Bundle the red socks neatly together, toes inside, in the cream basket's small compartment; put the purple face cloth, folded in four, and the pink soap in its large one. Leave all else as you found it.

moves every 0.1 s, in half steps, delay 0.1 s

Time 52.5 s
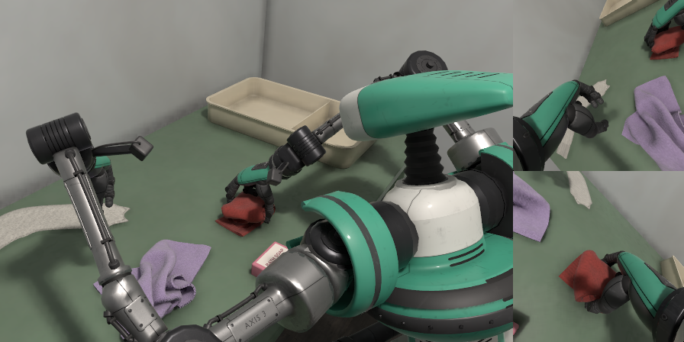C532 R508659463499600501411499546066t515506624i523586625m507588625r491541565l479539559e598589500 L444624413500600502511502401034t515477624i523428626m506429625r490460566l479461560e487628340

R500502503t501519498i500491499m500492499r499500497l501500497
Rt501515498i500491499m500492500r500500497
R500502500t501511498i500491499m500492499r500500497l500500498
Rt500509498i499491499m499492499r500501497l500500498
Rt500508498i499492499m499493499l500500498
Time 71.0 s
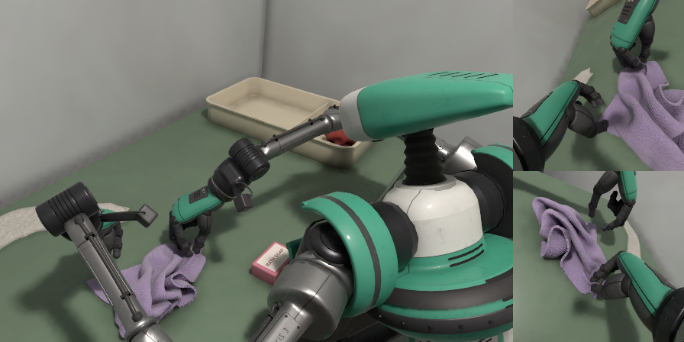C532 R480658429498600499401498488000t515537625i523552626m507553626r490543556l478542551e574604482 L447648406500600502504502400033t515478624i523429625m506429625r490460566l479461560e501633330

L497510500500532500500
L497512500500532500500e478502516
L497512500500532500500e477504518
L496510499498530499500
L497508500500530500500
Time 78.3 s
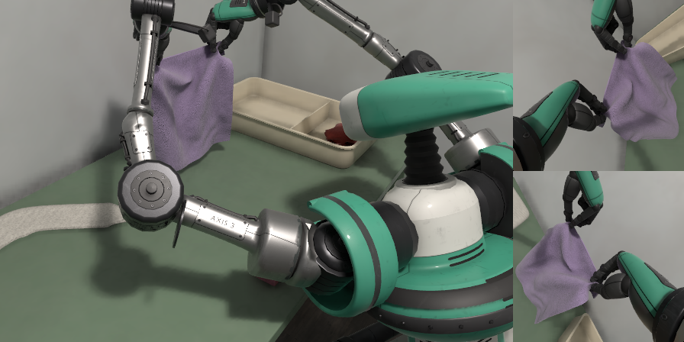C532 R484586525472591531405470504000t514538625i524552626m507553627r490543556l478542551e594588495 L453586496471591531496531405001t512465625i524451625m506448627r490457556l478458551e469605396

L502500501
hold
R500498500
hold
R500500500499500502500
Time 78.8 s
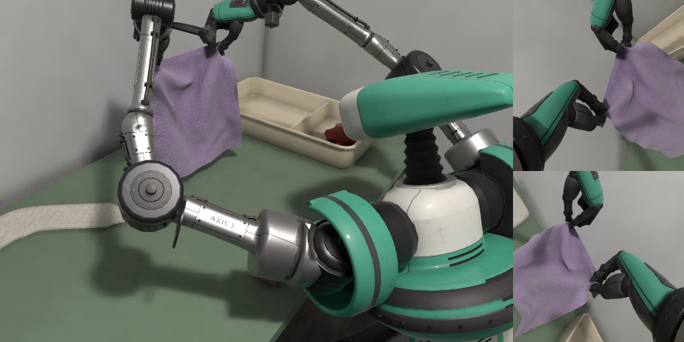C532 R484586526472591532405469504000t514538625i524552626m507553627r490543556l478542551e594588495 L453587496471591531496531405001t512465625i524451625m506448627r490457556l478458551e469605396

hold
hold
hold
hold
hold
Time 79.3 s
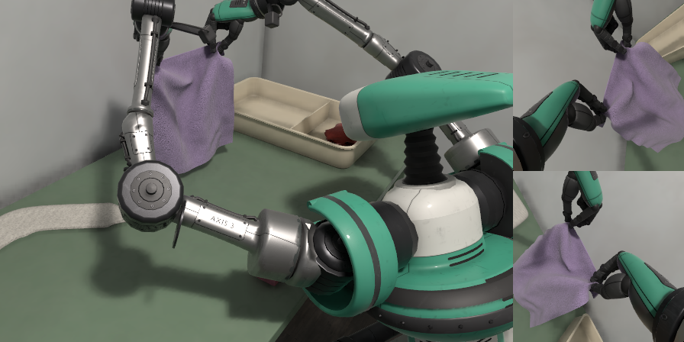C532 R484586526472591531405469504000t514538625i524552626m507553627r490543556l478542551e594588496 L453587496471591531496531405001t512465625i524451625m506448627r490457556l478458551e469605396

R519518482497500498500 L517518480498500496500
R538540463494502495500 L533538462495500494500
R548550456494502495500 L542548454493500492500
R548552456494500495500e562500534 L544548455493500492500
R545558456492500494500 L542554454493500492500
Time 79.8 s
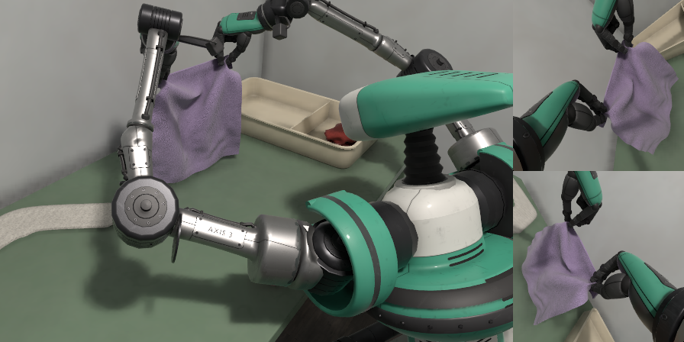C532 R491593520474592529404471506000t514538625i524552626m507553627r490543556l478542551e604589503 L458594490474592528497528404001t512465625i524451625m506448627r490457556l478458551e468609389

R544562455492500491500 L542562454492500491500e502522447
R543564452492500491500 L543562452492500491500
R544566451492500491500 L544562451492500491500
R543566452492500491500 L543566452490500493500
R542566454490500493500e533508512 L543566452490502493500
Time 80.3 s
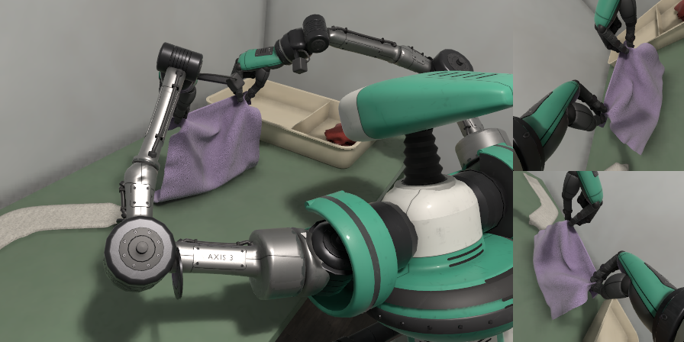C532 R503611507479595522403477507000t514538625i524552626m507553627r490543556l478542551e617590510 L470610477480596522499522403001t512465625i524451625m506448626r490457556l478458551e469616374

R542566454490500493500 L543566452492502491500
R543564452492500491500 L543564452492500491500
R543566452492500491500 L545564454492500491500
R540564457493500492500 L541560456492500494500
R525538474495500494500e510502503 L526538472495500496500
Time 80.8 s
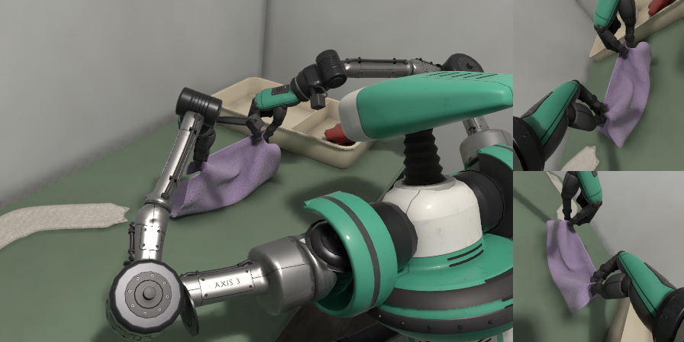C532 R515629494486598515402484509000t514538625i524552626m507553626r490543556l478542551e625593513 L482629464487598515500515401001t512465625i524451625m506448626r490457556l478458551e474623359

R507510490
hold
R500502500 L499500502498500499500
hold
hold
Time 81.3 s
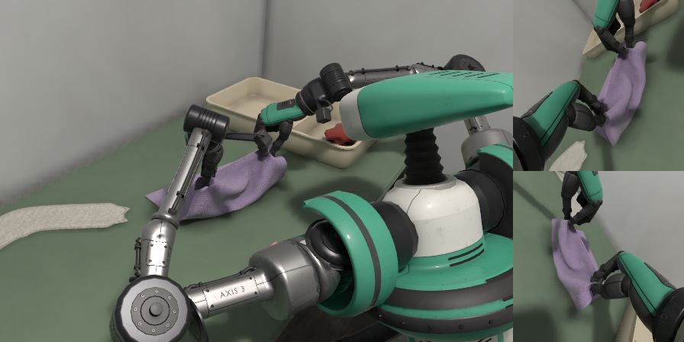C532 R518634490488598513401487509000t514538625i524552626m507553626r490543556l478542551e627594513 L485634461488598513500513401000t512465625i524451625m506448626r490457556l478458551e476624355

hold
hold
R499500502500498500500 L497500500500502500500
R492504504500488497500 L481506508496514499500
R484510508499478494500 L466514519493526500500
R474520518498474493500 L457522530493530500500
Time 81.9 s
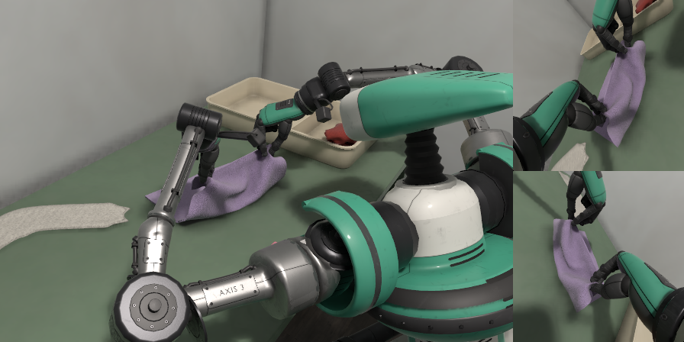C532 R517635491489599512401489503000t514538626i524552626m507553626r490543556l478542551e626595514 L483634462490599511493511401001t512465625i524451625m506449626r490457556l478458551e475624356

R468528529499474494500 L454528538496528499500
R462534541501476496500 L452536544497524500500
R456540549500480497500e461538506 L451542548497520500500
R456544552500482497500e460538503 L454546548497518500500
R458544549500482497500e457540500 L458546546497516500500
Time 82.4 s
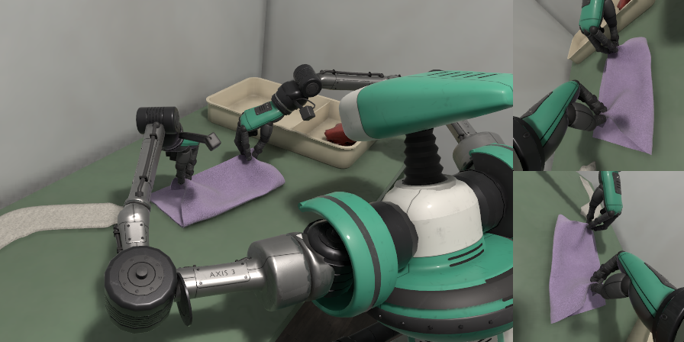C532 R507644501492599509402494482000t515538626i524552626m507553626r490543556l478542551e618604516 L470644473493599509470506405001t513466625i524451625m506449626r490457556l478458551e470623366

R466540539497484498500 L467542538496512499500
R477538528497488498500t502522492 L475538526496506499500
R489522514498494499500t501513495i499496498m499496497r500499502l500499501 L488522513498502499500t503485495i499502499m500502497r500501502l500501501
R496506505500498500500t500497498i501511501m499509499r500499504l501499503 Lt502500498i501488502m501490499r500502506l501502506
Rt500486499i500517500m499517499r501497507l501498507 L500498497t502511499i501481501m500482499l501502505
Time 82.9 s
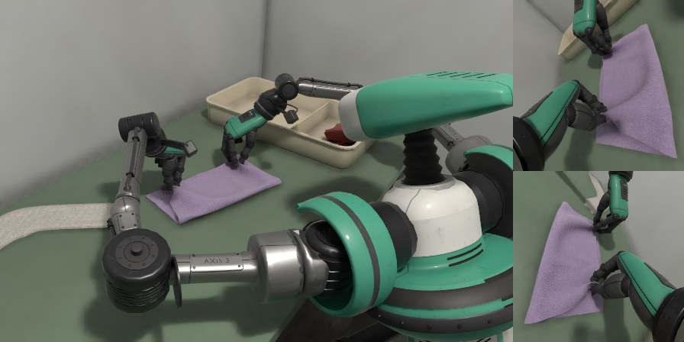C532 R500653509494600506404496471001t515538625i524553626m507554626r490542557l478541552e609613516 L463653481495600506463504407002t513465625i524450625m506447626r490458557l478459552e468624376

R501498498t500484500i500518500m499517500r500498507l500499504 Lt502513500i500480500m500482500l500501503
Ri500510499m500510500r500499505 L500500500i499484498m500489500r500500502l500500502
Rt500495500i500503499m500503500l500500502 Lt500504500i500493498m500497500r500500502
Rr500500502 Li500499499r500500502
Rm500499500 Li500501500r500500502l500500502
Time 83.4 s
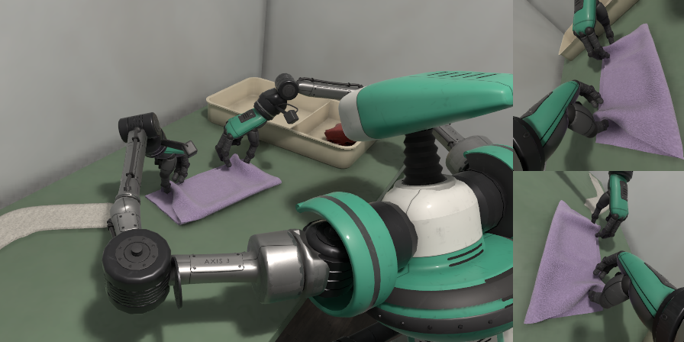C532 R500653509494600506404496471034t515522625i524571625m506572625r490540566l478540558e609613516 L463653481495600506463504407034t515477624i524428625m506429625r490459563l478461557e468624376

Rl501500501 Lr500500502
R502496501 L500494500r500500502
R503474502 L497466498l501500501e499486504
R509452504t500499500i500502500m500502500l500499501 L494438495t500501500i500499500m500498500
R521448506 L494426495500502500500
R532458507498504499500 L494434501498504499500i500499500
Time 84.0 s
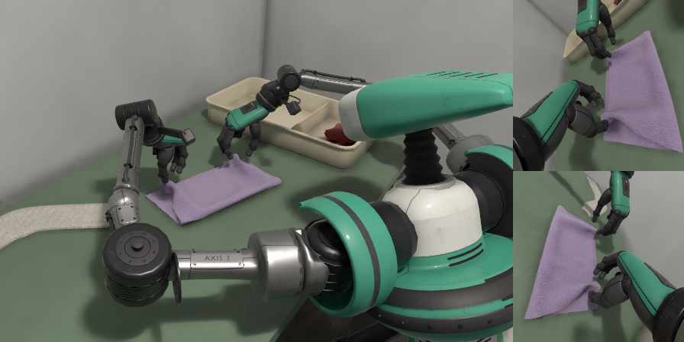C532 R501646510494600507404496471035t515522625i524572625m506572625r490540566l479539559e609611516 L462644480495600506463504407035t515478624i524428625m506428625r490459566l479461560e467622377

R553476510497510498500e552484511 L495444506497510498500t500501500
R572490511495516496500e572484514 L497454510495518496500
R586498512492520497500e585490514 L498456513495520496500
R590500510492520497500 L496460515494520495500
R593504510494520495500 L496460515496522495500
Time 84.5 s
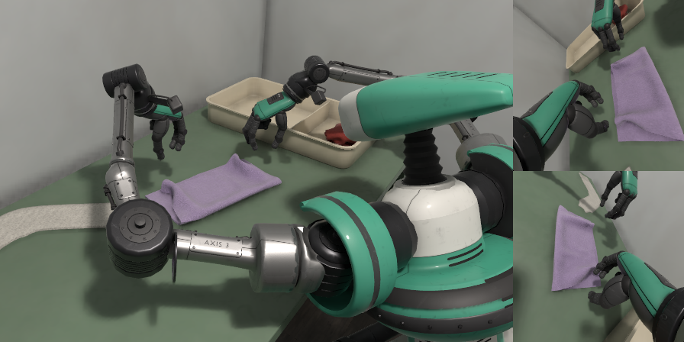C532 R519642512496600503401496484036t515521625i524573625m506573625r490540566l479539560e625608519 L461631482499600503451502413036t515479624i524428625m506427625r490459566l479461560e467618386

R586504509494518495500 L496464515496520495500
R552502507 L498478509497512498500
R519500502498504499500
hold
hold
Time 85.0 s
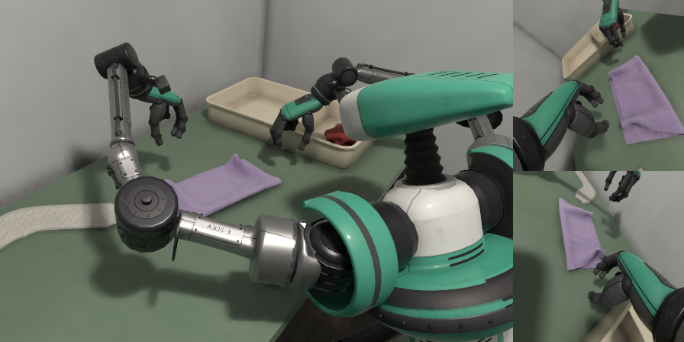C532 R533643514497600500400497495036t515521625i524573625m506573625r490540566l479539560e641609519 L461625485502600501441502420036t515479624i524428625m506427625r490459566l479461560e467614397

hold
hold
hold
L500498500
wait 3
B500499503
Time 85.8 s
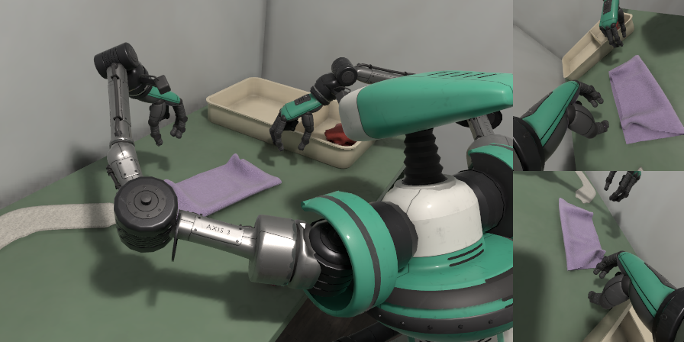C532 R533643514498600500400498495036t515521625i524573625m506573625r490540566l479539560e641609519 L461625485502600501441502419036t515479624i524428625m506427625r490459566l479461560e467614397

B502495512
B505489524
B507483536
B509478547
B511474557
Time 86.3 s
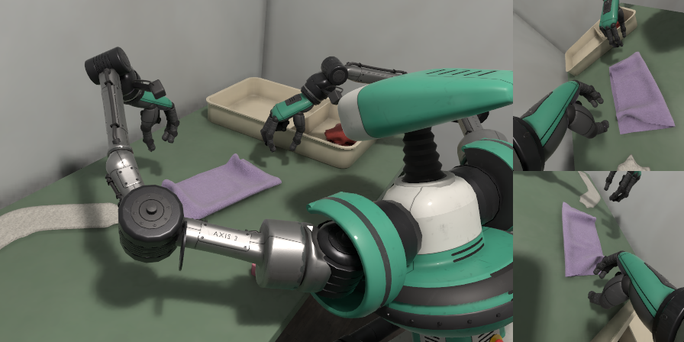C532 R527643512498600500401498486036t515521625i524573625m506573625r490540566l479539560e635609525 L457625477502600501448502415036t515479624i524428625m506427625r490459566l479461560e470614391

R501498498 B513470565
B514468571
B515466575
B516465577
B516466576
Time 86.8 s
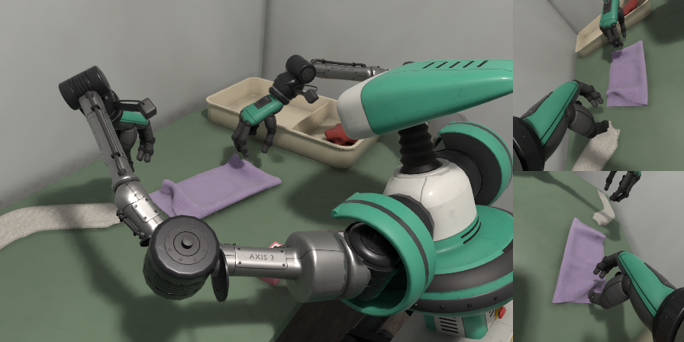C532 R508643504498600499408498461036t515521625i524573625m506573625r490540566l479539560e611609544 L450625452501600501472502404036t515479624i524428625m506427625r490459566l479461560e483614373

B514468573
B513470567
B512472560
B510477551
B507482540
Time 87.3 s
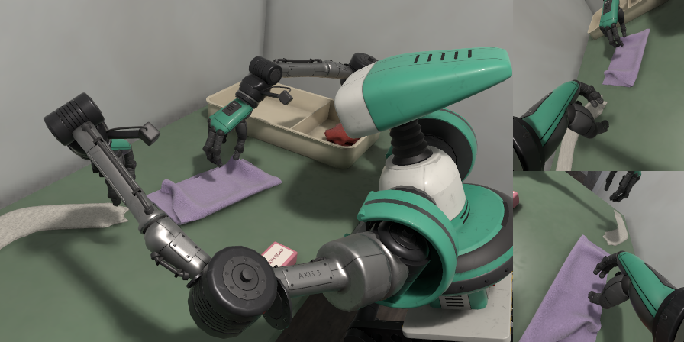C532 R492643492498600499420498439036t515521625i524573625m506573625r490540566l479539560e581609556 L449625427501600502497502400036t515479624i524428625m506427625r490459566l479461560e502614359

B505487528
B503493515
hold
hold
hold
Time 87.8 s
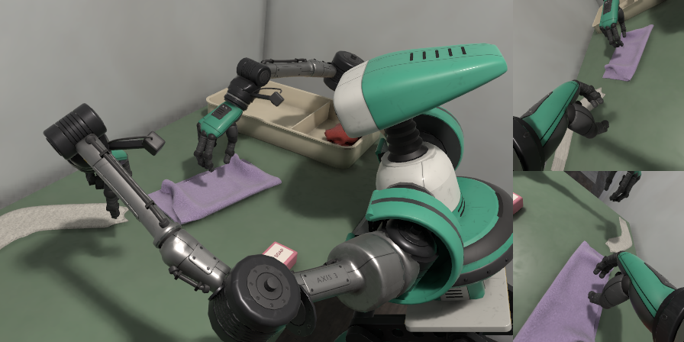C532 R489643487498600499425498434036t515521625i524573625m506573625r490540566l479539560e570609559 L449625420501600502504502400036t515479624i524428625m506427625r490459566l479461560e509614355

hold
hold
R500530500
R500558500500502500500
R500562503
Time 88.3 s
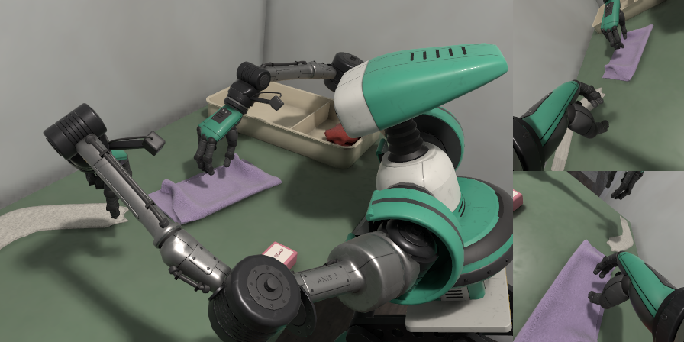C532 R489647487499600499425498434036t515521625i524573625m506573625r490540566l479539560e570610559 L450625420501600502504502400036t515479624i524428625m506427625r490459566l479461560e509614355

R500550503
R500528500
R501508498
hold
hold
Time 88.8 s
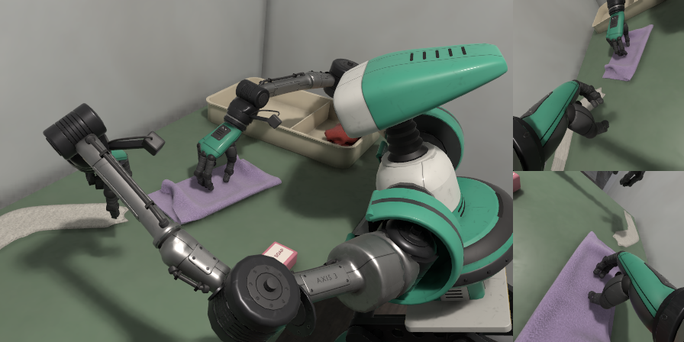C532 R489656487498600499424498435036t515521625i524573625m506573625r490540566l479539560e570614560 L450625420501600502504502400036t515479624i524428625m506427625r490459566l479461560e509614355

hold
hold
hold
R498498499
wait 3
R502500501
R500504500
R500506500
R500504500
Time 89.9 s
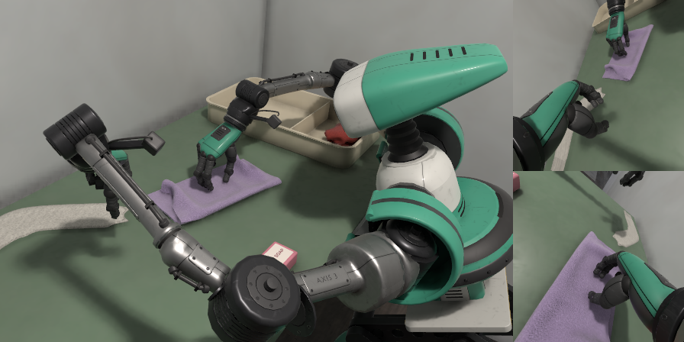C532 R488656487498600499424498435036t515521625i524573625m506573625r490540566l479539560e570615560 L450625420501600502504502400036t515479624i524428625m506427625r490459566l479461560e509614355

R502504501
R501504498
R501506498t500506500i500495500m500495500
R500506500
Ri500495500m500495500
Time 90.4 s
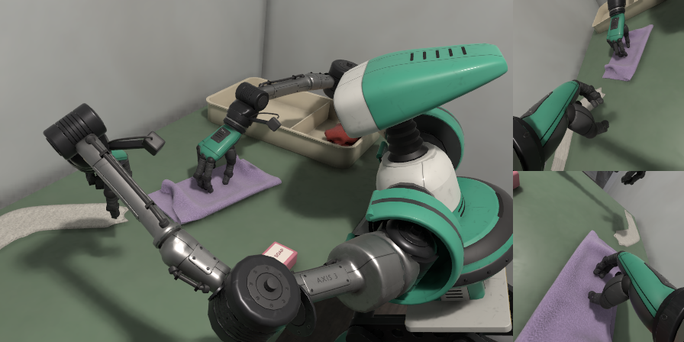C532 R488657487498600499424498435036t515522625i524572625m506573625r490540566l479539560e570615560 L450625420501600502504502400036t515479624i524428625m506427625r490459566l479461560e509614355

R502504501t500505500i500495500m500495500
Rt500505500i500495500m500495500
R500506500t500506500i500495500m500495500
Rt500506500i500494500m500495500
R500504500t500507500i500494500m500494500
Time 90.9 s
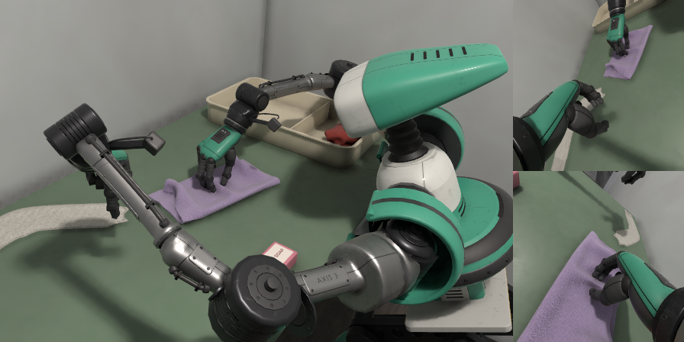C532 R488658487498600499424498435020t515529625i524564626m506564626r490540566l479539560e570615560 L450625420501600502504502400036t515479624i524428625m506427625r490459566l479461560e509614355

Rt500507500i500494500m500494500
Rt500508499i499494500m500494500
Rt500509499i499493500m500494500
Rt500504499i500492499m500493499
Ri500491498m500492499
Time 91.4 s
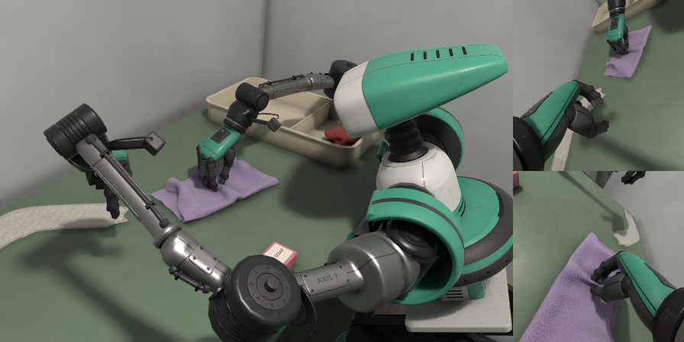C532 R488658487498600499424498435008t514534626i524557627m506557627r490540566l479539560e570615560 L450625420501600502504502400036t515479624i524428625m506427625r490459566l479461560e509614355

Rt501509498i499495498m500496498
Rt501517495i498493497m499494496r500501498l500501498
Rt502523493i497491497m499491495r500500497l501500497
R502504501t502525492i497489496m499490495r500500497l501501497
Rr500500497l501501497
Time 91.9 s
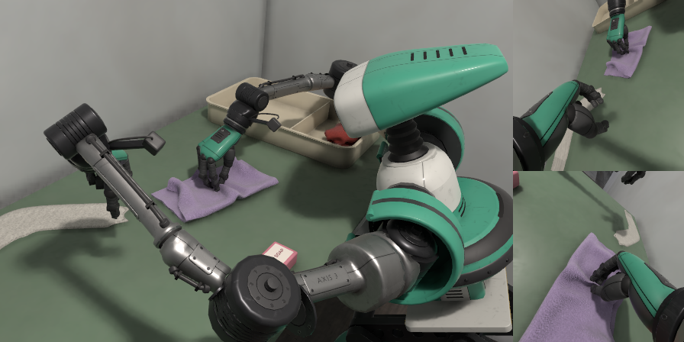C532 R488658487498600499424498435004t515535625i525554626m507555626r490540565l479539558e570615560 L450625420501600502504502400036t515479624i524428625m506427625r490459566l479461560e509614355

Rr500500497
Ri496488496m499489495r500500497l500500498
Rr500500497l500500498
R500480500l500500498
R500444500t502524491i497488495r500501497l500501498
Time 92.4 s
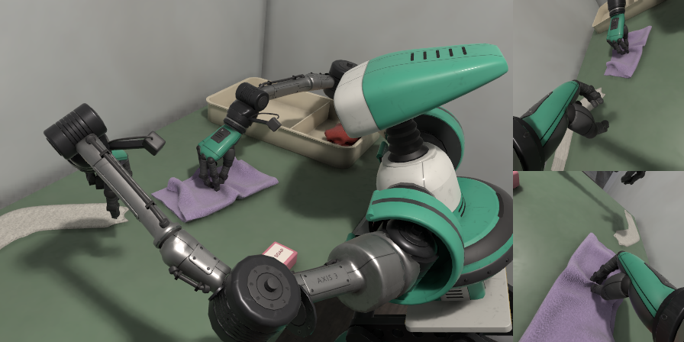C532 R488657487498600499424498435003t514536626i524553626m508555626r490540560l479540554e570615560 L450625420501600502504502400036t515479624i524428625m506427625r490459566l479461560e509614355

R501414498l500501498
R502402497e495460486
R502404501r500501499l500501499e495462486
R503410510e497468488
R506418522501506498500r499501499e508470493
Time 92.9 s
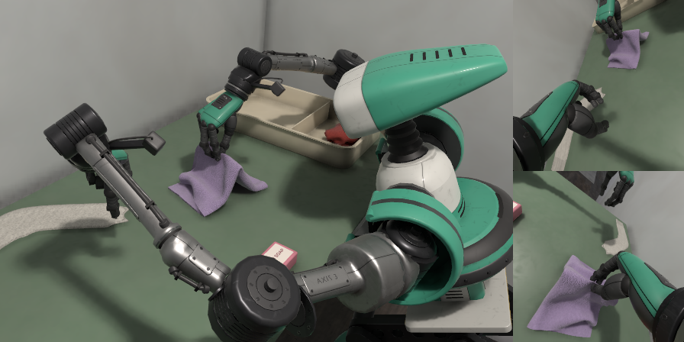C532 R488635488498600499424498435003t515536626i524553626m508555626r490541557l478542551e569608558 L450625420501600502504502400036t515479624i524428625m506427625r490459566l479461560e509614355

R510422533500516500500r499501499e521462498
R515434546500528500500r500501499e528472506
R516444562501534498500e534480511
R516444569500534500500m498489495e540480513
R519446572500534500500
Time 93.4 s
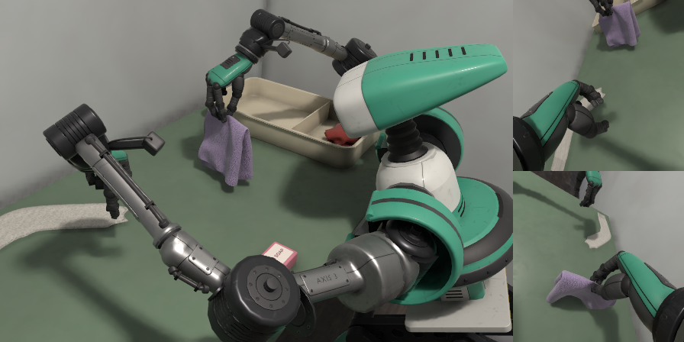C532 R491616500498600499412498452003t514536626i524553626m508555626r490543556l478542551e575600558 L449625420501600502504502400036t515479624i524428625m506427625r490459566l479461560e509614355

R520448573501536498500
R519452574501536498500
R520458577501534498500
R522466581503532500500e534490508
R522474584503530500500e537496510
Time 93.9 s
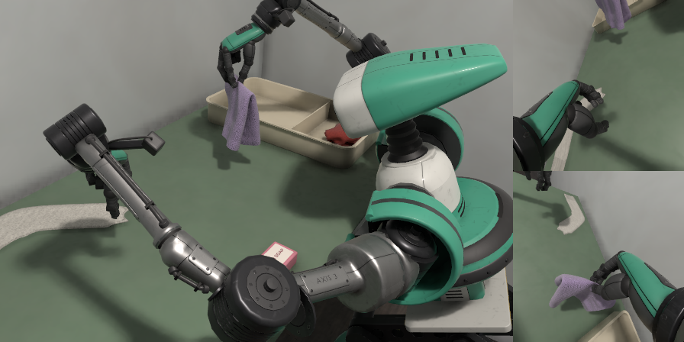C532 R497603521499600499401499483002t512537625i524552626m507555627r490543556l478542551e584597561 L449625420501600502504502400036t515479624i524428625m506427625r490459566l479461560e509614355

R524480591500528500500e529510514
R524490595500526500500e525520516
R523496600500526500500
R524498601501526498500
R527496600503526500500
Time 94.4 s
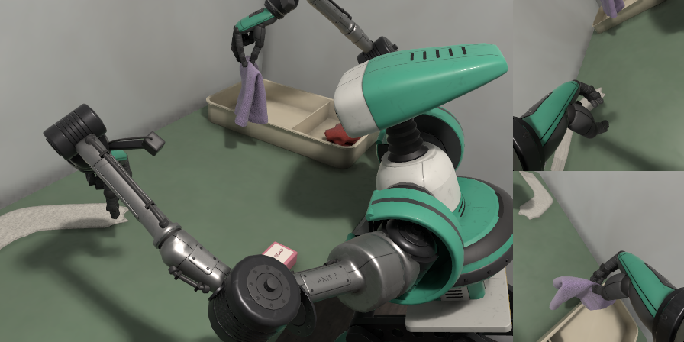C532 R503600547499600499400499509002t511537625i524552626m507555627r490543556l478542551e593600565 L449625420501600502504502400036t515479624i524428625m506427625r490459566l479461560e509614355

R527498600502526501500
R527500600500526500500
R526498599501526498500e522506504
R526498599501526498500e519500502
R526498599502526501500
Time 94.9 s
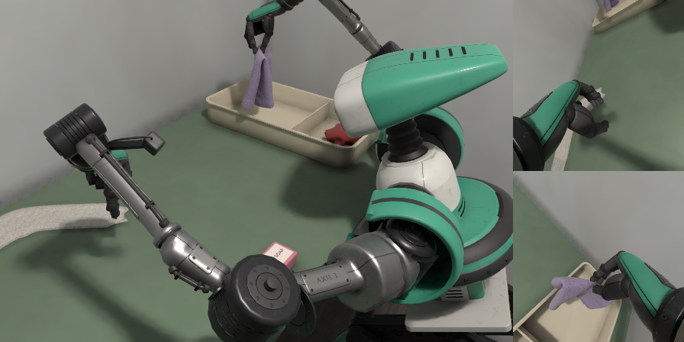C532 R510600574499600500406499533002t510537625i524552626m507555627r490543556l478542551e600603568 L450625420501600502504502400036t515479624i524428625m506427625r490459566l479461560e509614355

R526498602502526501500
R526498602503526500500m498488494
R526498599501526498500
R518500576500520500500
R508500536502510501500
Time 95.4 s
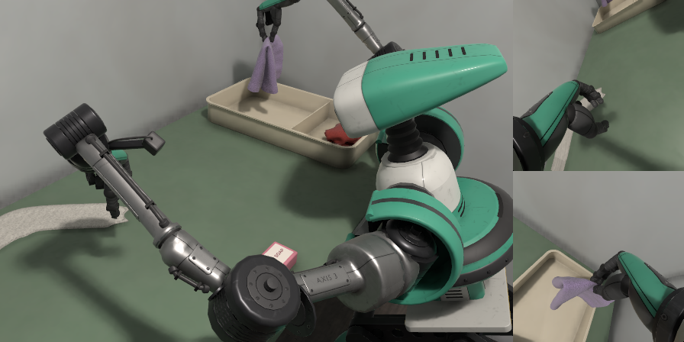C532 R517600601499600500416499555002t509537625i524551626m506555627r490543556l478542551e601604568 L450625420501600502504502400036t515479624i524428625m506427625r490459566l479461560e509614355

R502498507
hold
hold
R500500500
hold
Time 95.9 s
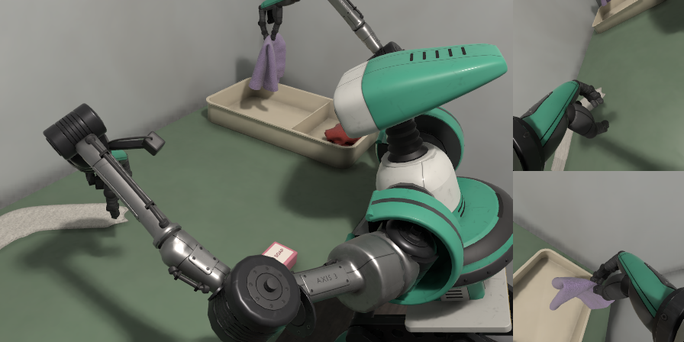C532 R518600604499600501418498557002t509537625i524551626m506555627r490543556l478542551e601604568 L450625420501600502504502400036t515479624i524428625m506427625r490459566l479461560e509614355

hold
hold
hold
hold
hold
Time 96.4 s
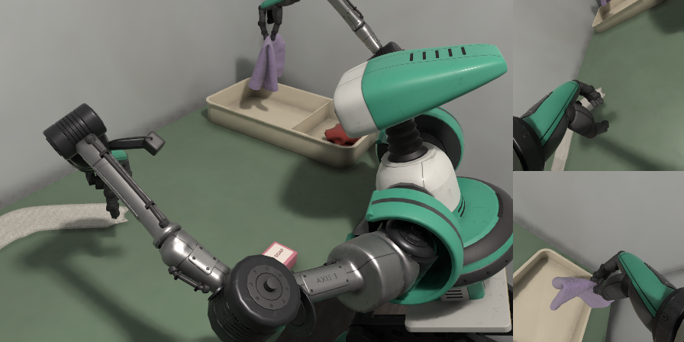C532 R518600604499600501418498557002t509537625i524551626m506555627r490543556l478542551e601604568 L450625420501600502504502400036t515479624i524428625m506427625r490459566l479461560e509614355

hold
hold
hold
hold
hold
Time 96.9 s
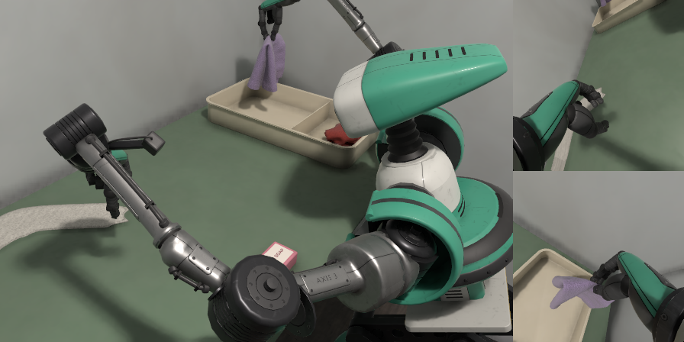C532 R518600604499600501418498557002t509537625i524551626m506555627r490543556l478542551e601604568 L450625420501600502504502400036t515479624i524428625m506427625r490459566l479461560e509614355

hold
hold
hold
hold
hold
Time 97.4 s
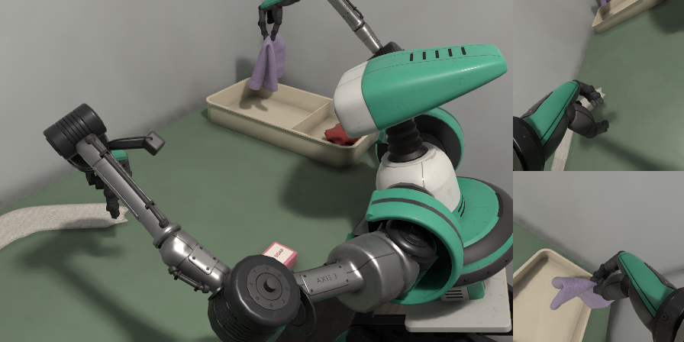C532 R518600604499600501418498557002t509537625i524551626m506555627r490543556l478542551e601604568 L450625420501600502504502400036t515479624i524428625m506427625r490459566l479461560e509614355

hold
hold
hold
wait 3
R503534500e520514507
R504568501e542532511
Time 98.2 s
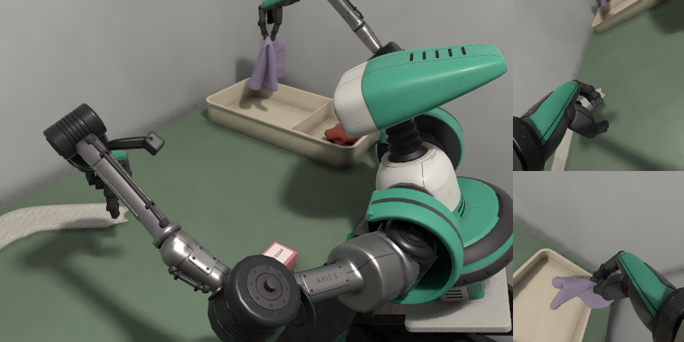C532 R518600604499600501418498557002t509537625i524551626m506555627r490543556l478542551e601604568 L450625420501600502504502400036t515479624i524428625m506427625r490459566l479461560e509614355

R508582503500502500500
R510578500
R522570487500500503500
R538564476502500504500
R548558469502500504500
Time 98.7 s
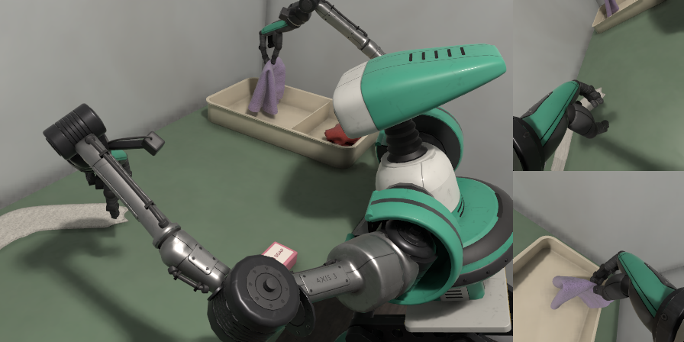C532 R520620603498600502418497557002t509537625i524551626m506555627r490543556l478542551e613614571 L449625420501600502504502400036t515479624i524428625m506427625r490459566l479461560e509615355

R550556467502500504500
R551556466500500503500
R551554466500500503500
R551554466502500504500
R551556466502500504500
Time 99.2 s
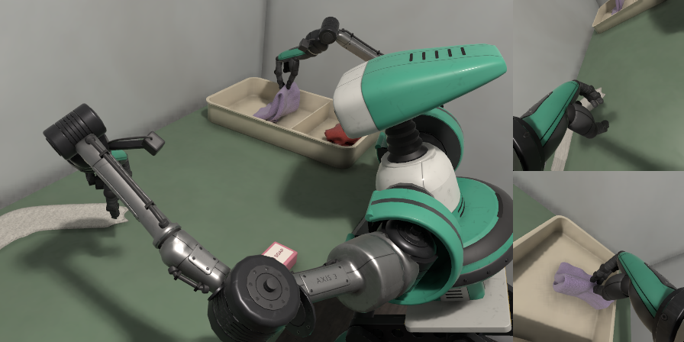C532 R533636594494600505418493557001t509537625i524551626m506556627r490543556l478542551e632626568 L450625420501600502504502400036t515479624i524428625m506427625r490459566l479461560e509614355

R550554467500500503500
R546550469500500503500e554534465
R536542475e543530470
R526530482500500500500e530522477
R516516489
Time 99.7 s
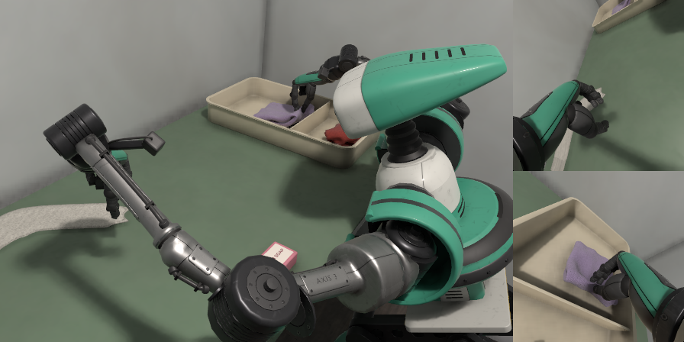C532 R546649586491599507418489557001t509537625i524551626m506556627r490543556l478542551e648636559 L450625420501600502504502400036t515479624i524428625m506427625r490459566l479461560e509615355

hold
hold
hold
hold
hold
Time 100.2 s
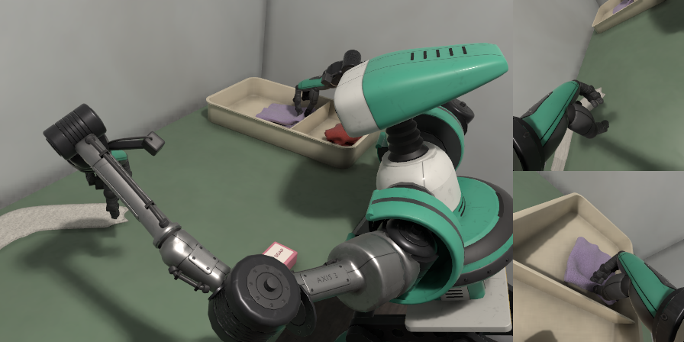C532 R548652584491599506418489557001t509537625i524551626m506556627r490543556l478542551e650637558 L450625420501600502504502400036t515479624i524428625m506427625r490459566l479461560e509614355

R502500501
R502500501
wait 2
Rt508520493i498493497m500490494r500500501
Rt507506498i500504500m500501497r500500503l500499501
Rt506490499i501516501m500512498r500498508l500499504
Rt506484500i500517501m500515499r500499506l501498505
Rt503482500i499517499m500514500r500499503
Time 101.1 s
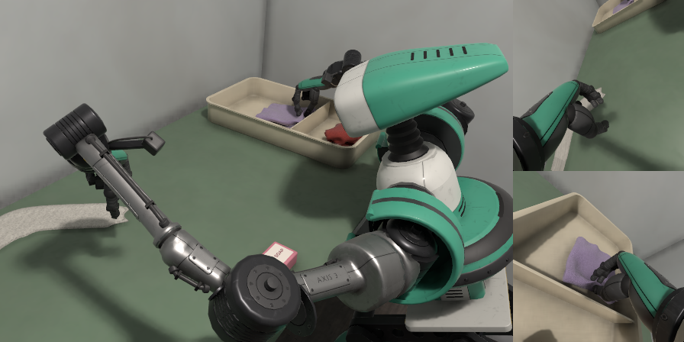C532 R548652585491599506418489557008t513536624i524558626m506561625r490542560l478541553e651637558 L450625420501600502504502400036t515479624i524428625m506427625r490459566l479461560e509614355

Rt501491500i499508498m500506500r500500502l500500502
Rt500496500l500500502
Rr500500502
R500476500498500499500l500500502
R499434502496500495500i500499501r500499501
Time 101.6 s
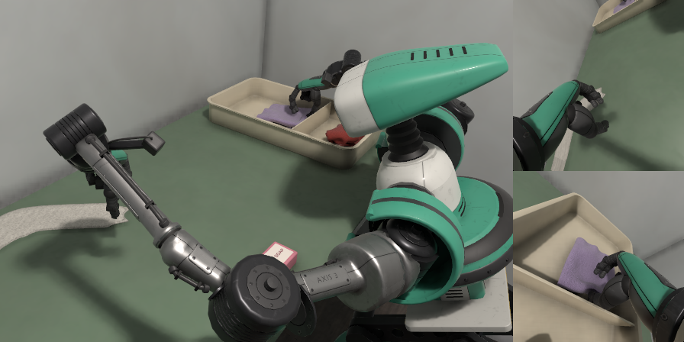C532 R548652585492599506418489557037t515521624i524573625m506573625r490541565l478540558e650637558 L450625420501600502504502400036t515479624i524428625m506427625r490459566l479461560e509614355

R495408496494500491500l500500501
R491406488493500490500t500501500
R488424473495492494500t500495500i500506500m500506500l501499501
R485448454498480496500t500489500i500512500m500512500
R480472433500472497500t500484500i500516500m500516500
